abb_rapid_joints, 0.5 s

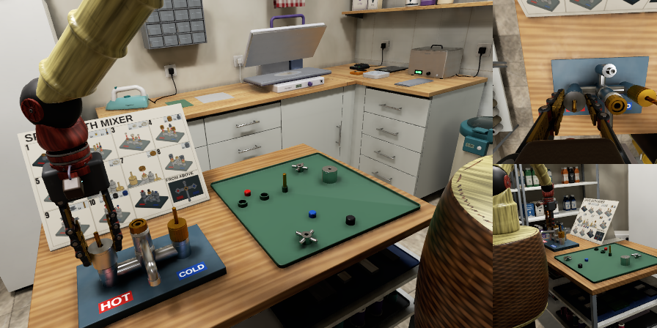R joints -46 48 24 58 0 50 50, 551 536 109, 0 0 -100, -8 -100 0, 44. Torso joints 371. Base. Camera -20 533 486, 78 -46 -42, -54 -84 -7
MoveAbsJ [-45.7,48.2,23.5,57.5,0.1,50.2,50.0], vmax, fine, tool0;
g_MoveTo 43.9;
Set_torso [370.9];
Set_base [0.0,0.0,0.0];

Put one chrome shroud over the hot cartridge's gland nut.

MoveAbsJ [-45.7,48.6,23.5,57.2,0.1,50.3,50.0], vmax, fine, tool0;
g_MoveTo 56.1;
Set_base [0.1,0.1,0.0];
